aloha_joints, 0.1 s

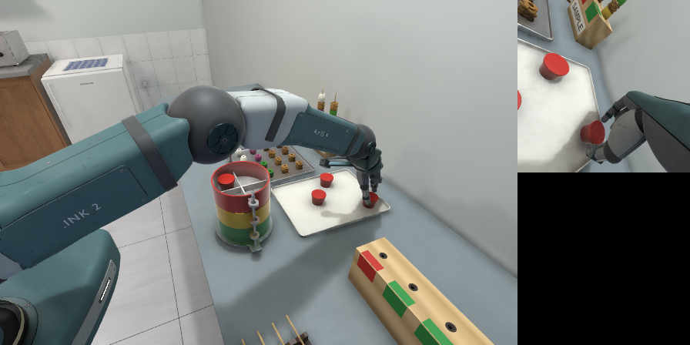R joints -36 69 49 23 -26, 691 458 892, 22 -16 -96, 55 83 -2, 30, tips 15 16 124, 15 78 125, 6 43 74. Torso joints 665. Base. Camera 406 -118 1382, -3 81 -58, 100 2 -2
[-0.629, 1.210, 0.853, 0.398, -0.451, 0.32, 0.015, 0.016, 0.124, 0.015, 0.078, 0.125, 0.006, 0.043, 0.074, 0.665, 0.000, 0.000, 0.000]

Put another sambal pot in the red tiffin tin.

[-0.629, 1.223, 0.847, 0.391, -0.451, 0.32, 0.015, 0.015, 0.124, 0.015, 0.079, 0.125, 0.006, 0.043, 0.074, 0.665, 0.000, 0.000, 0.000]
